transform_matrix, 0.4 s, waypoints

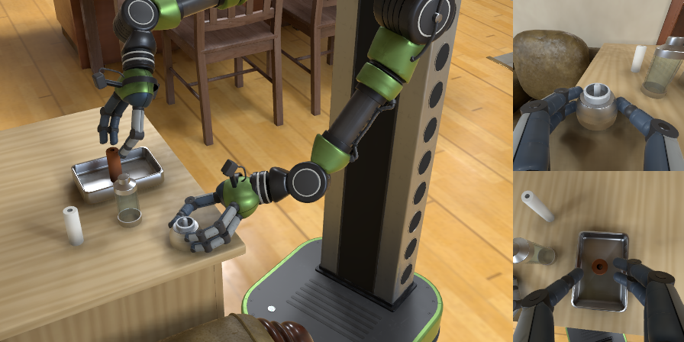R 511 -230 88, 45 -11 -89, -23 -97 0, 42, tips 0 -30 145, 12 29 147, -12 29 146. L 558 -1 21, 94 -24 -23, -27 -96 -7, 47, tips 0 32 145, 12 -30 146, -12 -35 145. Base. Camera 1147 661 751, -63 -53 -57, -64 77 -1
right matrix: 0.862 -0.235 0.449 0.511 -0.209 -0.972 -0.106 -0.230 0.462 -0.002 -0.887 0.088; gripper: 0.042; thumb: 0.000 -0.030 0.145; index: 0.012 0.029 0.147; middle: -0.012 0.029 0.146
left matrix: 0.204 -0.266 0.942 0.558 -0.126 -0.961 -0.244 -0.001 0.971 -0.069 -0.229 0.021; gripper: 0.047; thumb: 0.000 0.032 0.145; index: 0.012 -0.030 0.146; middle: -0.012 -0.035 0.145
base: 0.000 0.000 0.000

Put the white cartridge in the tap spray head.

right matrix: 0.857 -0.183 0.482 0.563 -0.163 -0.983 -0.083 -0.199 0.489 -0.008 -0.872 0.132; index: 0.012 0.029 0.146
left matrix: 0.203 -0.266 0.942 0.558 -0.125 -0.962 -0.245 -0.001 0.971 -0.068 -0.229 0.021; gripper: 0.032; thumb: 0.000 -0.001 0.134; index: 0.012 -0.002 0.137; middle: -0.012 -0.006 0.137
